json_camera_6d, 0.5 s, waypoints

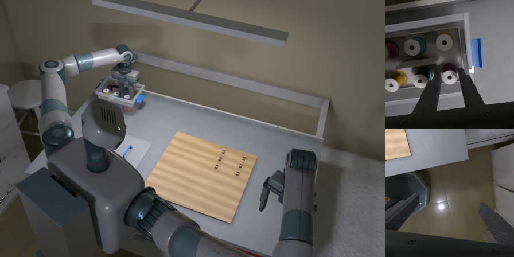R 273 278 1274, -5 72 69, 77 47 -44, 128. L -329 -156 2089, -4 72 69, 94 26 -22, 36. Base. Camera 1431, 4 -72 -69
{"right": {"position": [0.273, 0.278, 1.274], "rotation": [0.642, -0.507, 0.575, 0.766, 0.469, -0.440], "gripper": 0.128}, "left": {"position": [-0.329, -0.156, 2.089], "rotation": [0.340, -0.638, 0.691, 0.940, 0.264, -0.219], "gripper": 0.036}, "base": [0.000, 0.000, 0.000]}

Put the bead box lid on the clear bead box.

{"right": {"position": [0.273, 0.279, 1.274], "rotation": [0.642, -0.508, 0.574, 0.765, 0.469, -0.440], "gripper": 0.128}, "left": {"position": [-0.327, -0.184, 2.061], "rotation": [0.340, -0.638, 0.691, 0.940, 0.263, -0.219], "gripper": 0.036}, "base": [0.000, 0.000, 0.000]}
